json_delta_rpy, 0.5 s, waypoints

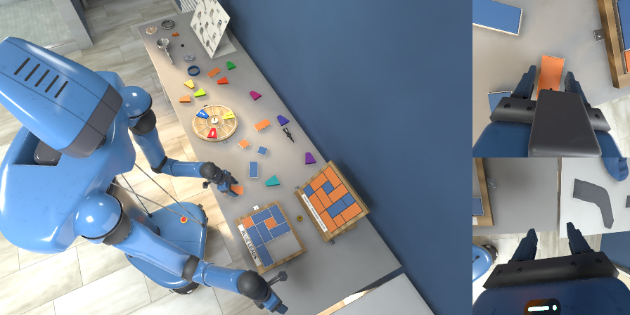R 635 -388 1008, 47 -15 -87, 57 -70 43, 59. L 447 128 848, 50 1 -86, 4 -100 0, 59. Base. Camera 514 -481 2178, -4 51 -86, 100 5 -2

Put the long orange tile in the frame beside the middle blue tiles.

{"right": {"position": {"x": 0.1, "y": -0.1, "z": 0.0}}, "left": {"position": {"x": -0.8, "y": 0.0, "z": -4.9}, "grip": 0.38}, "base": {"forward": 0.0, "left": -0.2, "turn_left": 0.0}}
